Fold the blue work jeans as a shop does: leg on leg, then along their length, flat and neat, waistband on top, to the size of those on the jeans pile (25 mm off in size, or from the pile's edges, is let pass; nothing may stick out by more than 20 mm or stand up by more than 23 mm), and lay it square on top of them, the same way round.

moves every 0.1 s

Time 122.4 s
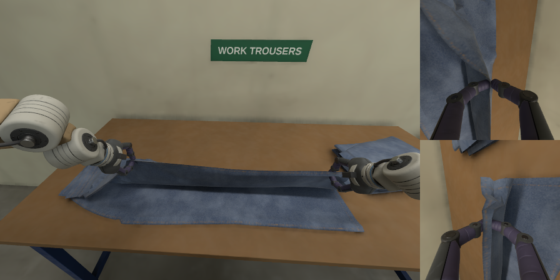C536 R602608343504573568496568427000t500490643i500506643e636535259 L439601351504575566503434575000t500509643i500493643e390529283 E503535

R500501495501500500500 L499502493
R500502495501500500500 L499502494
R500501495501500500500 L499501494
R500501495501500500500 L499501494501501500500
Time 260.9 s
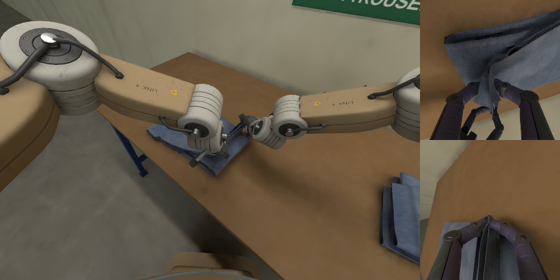C550 R538619366493563577556567451000t500489646i500505644e585540295 L511619336515585551428475564001t500511643i500492643e455532299 E503549

R501503498 L501503497503500503500
R501502498500500501500 L501502497502500502500
hold
Rt500516492i500481490 L500499498501500501500
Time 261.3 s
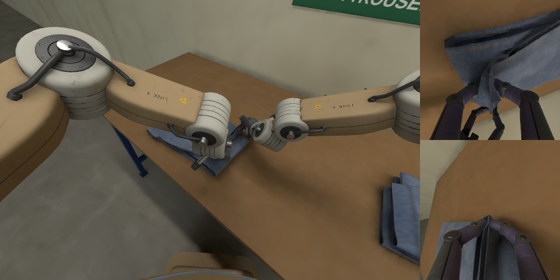C550 R538621365493563577555567451000t500489646i500505644e586541295 L512621336512583554429470563001t500511643i500492643e458533298 E503549

hold
hold
hold
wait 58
R501498497499500498500t500514493i500483491 L500498497500501500500
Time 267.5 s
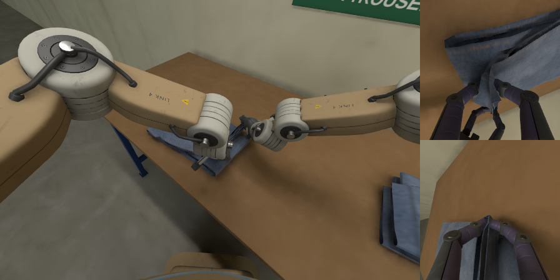C550 R538621365493563577555567451000t500489646i500505644e586541295 L512621336512583555429469563001t500511643i500492643e459533298 E503549

R502498496497500497500t500508496i500492496 L502497495501501500500t500474484i500536475
R502498496496500497500t500501499i500503501 L502497495t500476487i500533479
R502498496496499496500t500495500i500510502 L502498495t500478488i500531481
R502497496496499497500i500510502 L503499495500500499500t500483492i500523487
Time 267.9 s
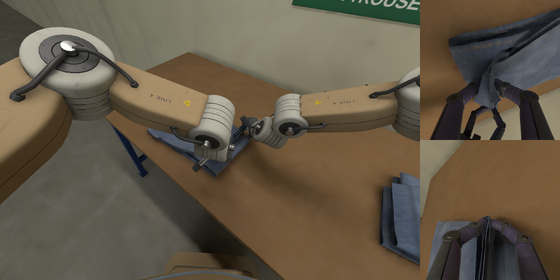C550 R539621364495567574559562448005t500488645i500509645e585540295 L513620334512583555429468563002t500511644i500493643e459533298 E503549

R502497497496499497500t500493501i500511502 L503499495t500496499i500505498
R502498497496499497500t500494501i500505501 L502498496499501498500t500505502i500492503
R502498496496499498500t500493500i500504500 L502498496t500509502i500487503
R502498496495499499500t500494500 L502499496500500498500t500510501i500487502
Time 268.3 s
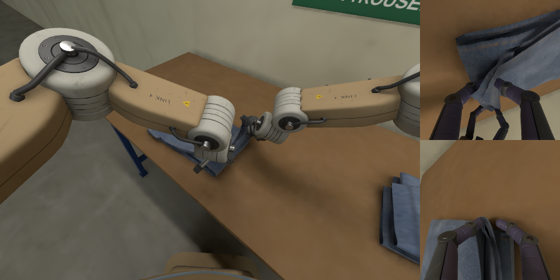C550 R541620363497571570562556445022t500480646i500518647e585538295 L514621333514583554429470564014t500516646i500486646e459533298 E503549

R502497495494498499500t500493500i500505500 L503500495t500507500i500490501
R501496495494496500500t500497500 L503500495t500504500
R500497494493495502500t500497500i500506500 L503500495t500505500i500495500
R500497493491495503500t500499500 L503500495501500500500i500497499
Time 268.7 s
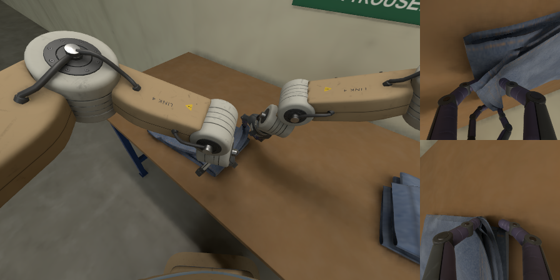C550 R541620361493578563564551443032t500474646i500523647e588536294 L516621331515583554429471564032t500524646i500476647e460534297 E503549

R499497493491495504500t500497500i500504500 L503500495t500504500i500497500
R499497494492495504500i500503500 L502500496501500500500i500498500
R499498494492495504500t500497500i500503500 L501500497501501500500t500502500i500497500
R498498494492496504500 L500500497502501500500
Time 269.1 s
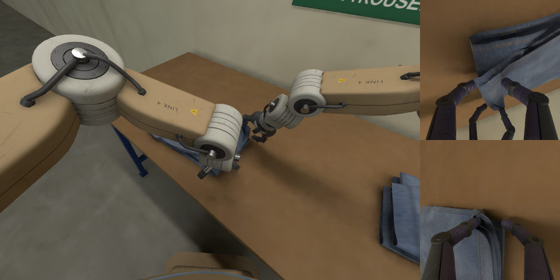C550 R541620358484584551566548442040t500472646i500528647e591534293 L517622330515582555429470564039t500528646i500472647e462535297 E503549

R498499494492496504500t500498500i500503500 L500500498t500502500
R498499494492495504500 L500500498501500501500
R498500494492495504500t500498500i500502500 L500500498i500499500
R498501494492496504500 L500500498501500500500
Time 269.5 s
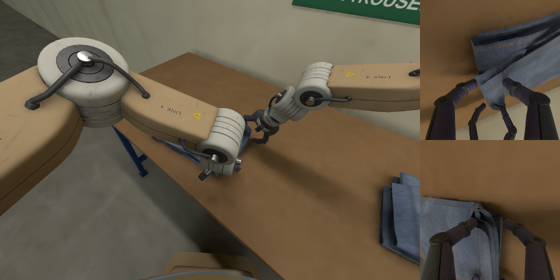C550 R540620355476589539567544441044t500470646i500530647e593534293 L518622330514581557430468564043t500530646i500471647e463535296 E503549

R497501494492496504500i500501500 Lt500501500i500499500
R496501494492496504500t500499500 L499500498i500499500
R496501494492496504500 L499500498501500500500
R496502494491496504500
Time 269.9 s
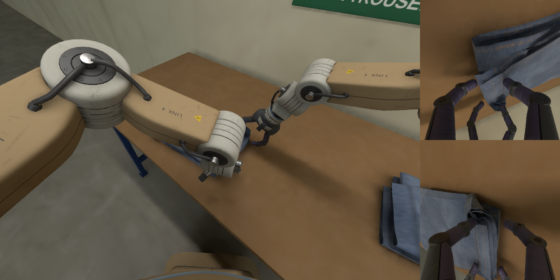C550 R539621353468591526568541440046t500468646i500531647e592536293 L518623329515580558430467563044t500531646i500470647e464536296 E503549

R496502494492496503500
R497500496495498502500 L499499499
hold
hold
